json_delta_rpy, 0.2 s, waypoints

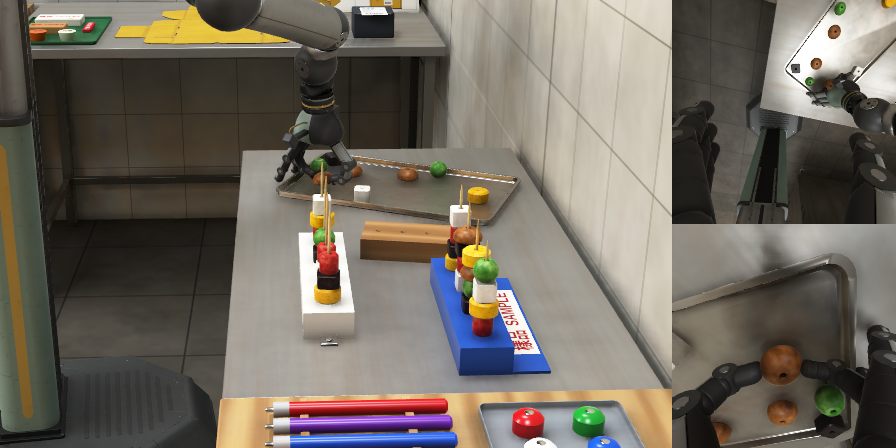R 470 -222 17, 8 12 -99, -72 70 3, 32, tips 0 -28 129, 23 84 143, 0 22 130, -23 78 145. L 483 -54 404, 0 0 -100, 0 -100 0, 126, tips 0 76 145, 23 -74 147, 0 -74 147, -23 -74 147. Base. Camera 111 -2166 717, 18 91 -37, 98 -19 0

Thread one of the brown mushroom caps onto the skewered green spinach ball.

{"right": {"position": {"x": -1.4, "y": -9.7, "z": 34.9}, "rotation": {"roll": -0.1, "pitch": -0.3, "yaw": 0.0}, "grip": 0.15, "thumb": {"thumb_x": 0.0, "thumb_y": 4.9, "thumb_z": -1.7}, "index": {"index_x": 0.0, "index_y": -0.2, "index_z": -0.8}, "middle": {"middle_x": 0.0, "middle_y": -8.3, "middle_z": -3.3}, "ring": {"ring_x": 0.0, "ring_y": -0.3, "ring_z": 0.1}}, "left": {"position": {"x": 0.0, "y": 0.5, "z": 0.1}, "rotation": {"roll": -0.1, "pitch": -0.1, "yaw": 0.0}}, "base": {"forward": 0.0, "left": -0.6, "turn_left": 0.0}}
